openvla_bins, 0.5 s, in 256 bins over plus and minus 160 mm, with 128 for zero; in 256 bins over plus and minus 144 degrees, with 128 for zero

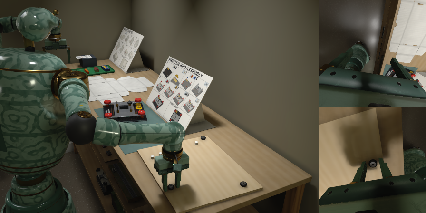R 40 277 1086, -1 91 41, -92 15 -35, 36. L -565 -249 1720, -1 91 41, 94 -13 31, 110. Base. Camera 720, 1 -91 -41

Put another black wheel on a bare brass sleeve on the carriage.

128 114 122 128 128 128 1 128 128 128 128 128 128 255 128 128 128
